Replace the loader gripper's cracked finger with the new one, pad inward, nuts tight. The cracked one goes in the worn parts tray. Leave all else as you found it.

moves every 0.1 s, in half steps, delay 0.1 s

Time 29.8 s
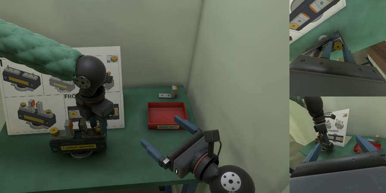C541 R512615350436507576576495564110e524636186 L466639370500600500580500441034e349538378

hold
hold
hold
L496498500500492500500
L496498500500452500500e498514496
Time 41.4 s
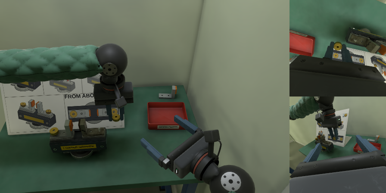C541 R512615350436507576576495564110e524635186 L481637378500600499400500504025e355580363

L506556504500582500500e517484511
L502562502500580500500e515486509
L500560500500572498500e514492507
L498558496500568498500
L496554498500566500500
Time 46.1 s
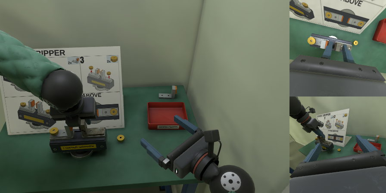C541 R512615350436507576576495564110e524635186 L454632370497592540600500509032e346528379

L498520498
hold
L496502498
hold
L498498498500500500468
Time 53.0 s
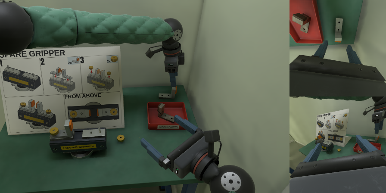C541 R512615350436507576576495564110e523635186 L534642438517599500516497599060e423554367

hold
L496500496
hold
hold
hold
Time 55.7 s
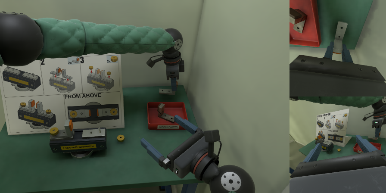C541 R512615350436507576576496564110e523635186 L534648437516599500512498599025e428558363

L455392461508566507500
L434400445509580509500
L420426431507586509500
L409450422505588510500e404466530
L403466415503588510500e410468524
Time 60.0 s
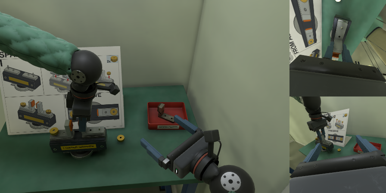C541 R512615350436507576576495564110e524635186 L455635368483598499509500400025e349532380

hold
hold
hold
L498502498500502500511
hold
hold
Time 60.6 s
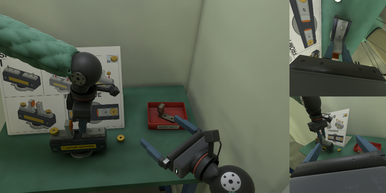C541 R512615350436507576576495564110e524635186 L455636368483599499508500400025e349532379

hold
hold
hold
L496498498
hold
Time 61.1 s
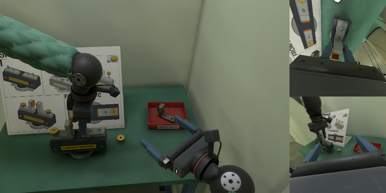C541 R512615350436507576576495564110e524635186 L455636368483599499508500400036e349532379

hold
hold
L498482498
L498466498500498500500
L498452500502490500500e496472504
L498448498504478500500
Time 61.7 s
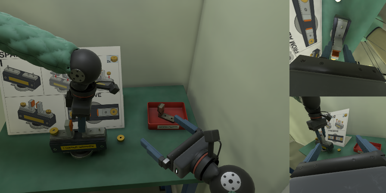C541 R512615350436507576576495564110e524635186 L454632368483599499509500400036e348530380

L498448498508458499500
L500450498510438497503
L504458502512424497500
L512472505512418497500
L520490505512414497500e510520499
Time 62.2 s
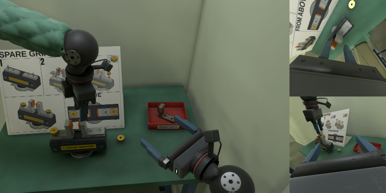C541 R512615350436507576576495564110e524636186 L455621369485599499555508417039e345526379

L526502508512412497500e518526499
L529510510512414497500e522532499
L531516510510414497500e522536499
L531518510510414497503
L531518510510414497500
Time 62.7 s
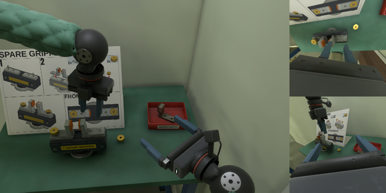C541 R512615350436507576576496564110e524635186 L463623372489599499598511481039e348533379

L531518510510414497500
L529520510510412497500
L529518510508414497500
L531518510508416497500e524538494
L531518510508414497500e526536494
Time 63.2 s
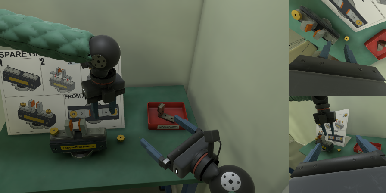C541 R512615350436507576576495564110e524636186 L472628375492600499582507557042e353544378

L529518510508416497503
L527524510506412496500
L526526508506412496500
L518530505504414496500
L512534503504414496500e509550483
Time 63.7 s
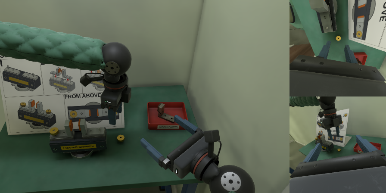C541 R512615350436507576576495564110e524635186 L480635378495600500517501598045e358555375

L508540503504416496500e505550480
L506544500504418496500e504554476
L502542498502424496500e502554476
L500538498502434496500e499548478
L498532500502446496500e499540480
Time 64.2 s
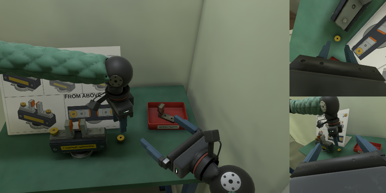C541 R512615350436507576576495564110e524635186 L482646379498600499448500585045e359568370

L498524498502456498500
L498516498502468498500
L498510498500480498500
L498502500500490498500
hold
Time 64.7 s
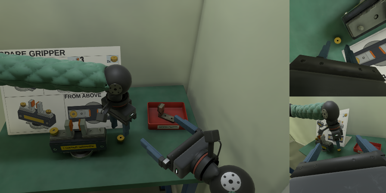C541 R512615350436507576576495564110e523635186 L482652379500600500424500565045e358576366

hold
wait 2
L498512498500500500497
L496528496500500500495
L496540494
L498542496
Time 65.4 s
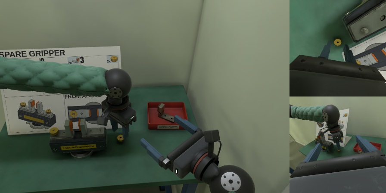C541 R512615350436507576576495564110e524635186 L482656378500600500424500564040e358578365

L498536498
L498526498
hold
hold
hold
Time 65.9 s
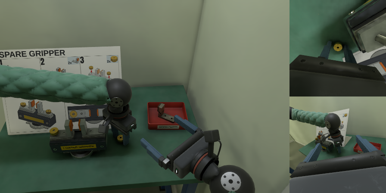C541 R512615350436507576576495564110e524635186 L482663378500600500424500565040e359582362

L498498498500500500460
hold
hold
hold
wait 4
L498480500e505488508
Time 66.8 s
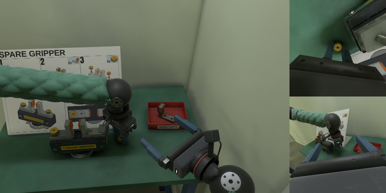C541 R512615350436507576576495564110e524635186 L482663378500600500424500565025e360582362

L498460500502496500500
L496432498500476500500
L494414496500454500500
L492394495500432500500e490488505
L488386493500416502500e488488505
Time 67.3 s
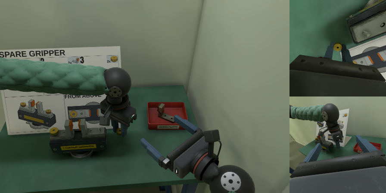C541 R512615350436507576576495564110e523635186 L481649378500600500411500546025e356578364

L481392489500410502500e486498499
L473408484500410500500e482508493
L465426480500408500500e475518484
L458448475500408500500e471526478
L454472473500408500500e468536470
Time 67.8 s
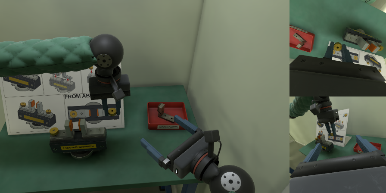C541 R512615350436507576576495564110e524635186 L475625375500600500406500466025e349580362

L454492473500410500500e468544464
L463514480500418500500e478548462
L477532486500426500500e488548463
L490540493500440500500
L496538496500452500500
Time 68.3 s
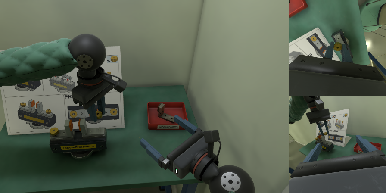C541 R512615350436507576576495564110e524636186 L467626370500600500449500414025e344590354

L498528498500466500500
L498518498500478500500
hold
L496502498502496500500
hold
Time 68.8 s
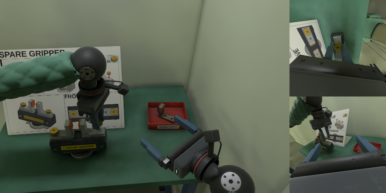C541 R512615350436507576576495564110e524636186 L467633370500600499475499403025e344597348

L498498498500500500500
L498496498
hold
hold
L498504498
L498512498
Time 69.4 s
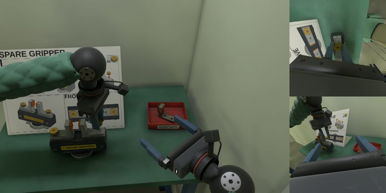C541 R512615350436507576576495564110e524636186 L467634370500600499475499403025e344597348

L500514498
L500514498
L498514498
L496512498
L498510498
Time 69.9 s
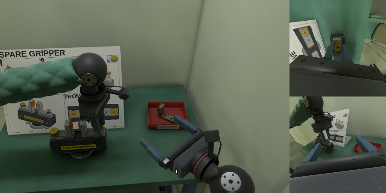C541 R512615350436507576576495564110e524636186 L467638370500600499475499403025e344598347

L498508498
L498504498502500500500
hold
hold
L498500498500546500500e494470524
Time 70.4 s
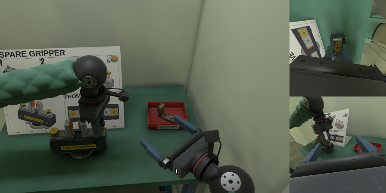C541 R512615350436507576576495564110e524636186 L467639370500600500475500403025e344599346

L498500498500592500500
L498500498500612500500e491440545
L498500498500616500500
L498500498500618500500
L498500500500616500500e497444538
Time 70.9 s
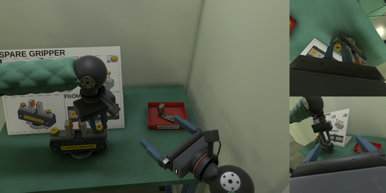C541 R512615350436507576576495564110e524636186 L467639370500600500412500453025e342588355

L498500500500616500500
L498500500500616500500e504444534
L500500500500614500500
L500500498500616500500e506446530
L500500498500616500500
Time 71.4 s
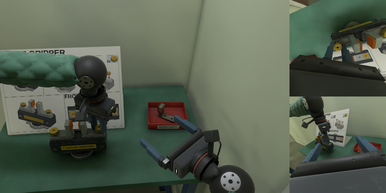C541 R512615350436507576576495564110e524635186 L467639370500600500420500560025e342571365

L500500498500616500500
L500500498500618500500e510452525
L500500498500616500500
L500500498500616500500e513450523
L500500498500616500500
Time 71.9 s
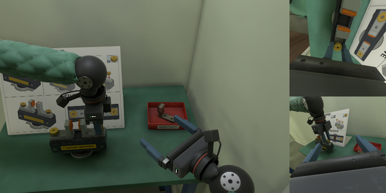C541 R512615350436507576576495564110e524635186 L467639370500600500502500600025e343560370

L500500498500614500500
L500500498500614500500e517458519
L500502498500616500500
L500502498500616500500
L500502498500616500500e519458515
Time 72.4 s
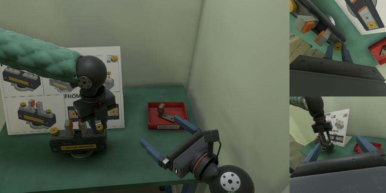C541 R512615350436507576576495564110e524636186 L467639370500600500587500549025e346548375

L500502498500614500500
L500502498500614500500
L498502498500614500500
L498502498500614500500e521462511
L498502498500614500500
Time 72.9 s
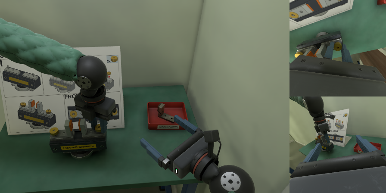C541 R512615350436507576576495564110e524635186 L467639370500600500587500450025e350538379

L498502498500616500500
L498502498500608500500
L498502498500568500500
L498502498500528500500
hold
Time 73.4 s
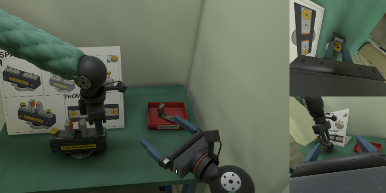C541 R512615350436507576576495564110e524635186 L467639370500600500522500402025e354529381

hold
L498502498500500500510
L498502498500500500509
hold
hold
L498496498500492500500
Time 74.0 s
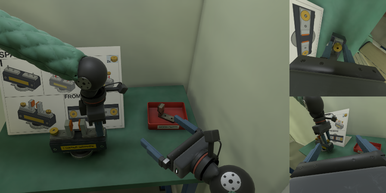C541 R512615350436507576576496564110e524635186 L467640370500600500522500402034e354529381

L498496498500454500500e498512498
L496496498500412500500
L496496498500388500500
L498498498500386500500e487540491
L498498498502382500500
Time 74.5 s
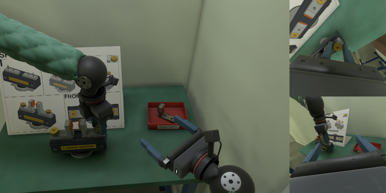C541 R512615350436507576576495564110e523635186 L467640370500600499575500434034e352534380

L498496500502384500500
L498498498500386500500
L498498498500384500500e489542487
L498498496500384500500
L498496498502384500500
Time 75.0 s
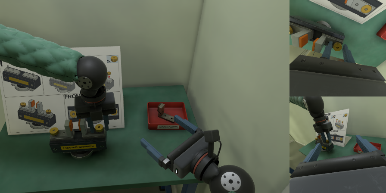C541 R512615350436507576576495564110e524636186 L467640370500600500595500531034e348544377

L498498498502384500500e489542485
L498498498500384500500
L498498500500384500500
L498498498500386500500
L498498498500386500500e493546480
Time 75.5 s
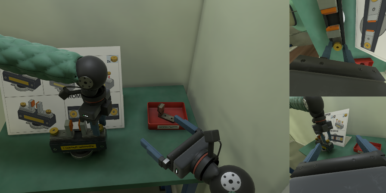C541 R512615350436507576576495564110e524635186 L467639370500600500509500600034e344558371

L496498498502386500500
L498498498502384500500
L498498498500386500500e495548478
L498498498500384500500
L498496498502386500500
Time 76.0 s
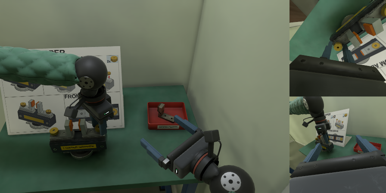C541 R512615350436507576576495564110e524635186 L467639370500600500425500566034e342568366

L498498498502386500500e500550472
L498498498500386500500
L498498498500384498500
L498498498502384500500e504554466
L498496498502386500500
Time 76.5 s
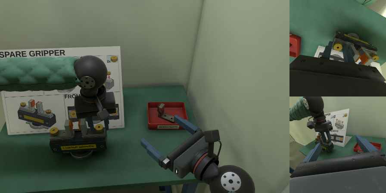C541 R512615350436507576576495564110e524635186 L467639370500600500405500468034e342582358

L498496498500394500500e508548468
L496500498500432500500
L496498500502474500500
hold
L498498498
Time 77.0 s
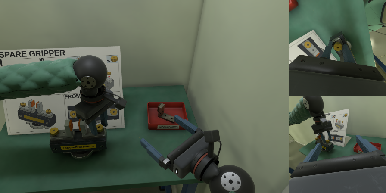C541 R512615350436507576576495564110e524635186 L467639370500600500441500419034e342592352

L498498498500502500466
hold
hold
hold
L498498500500508500500
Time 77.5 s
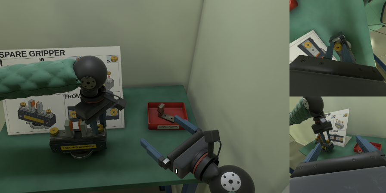C541 R512615350436507576576495564110e524635186 L467639370500600500440500420024e343592352

L498498500500546500500
L498498500500588500500e498456532
L498498500500610500500
L498498500500616500500e499442540
L498498500500616500500
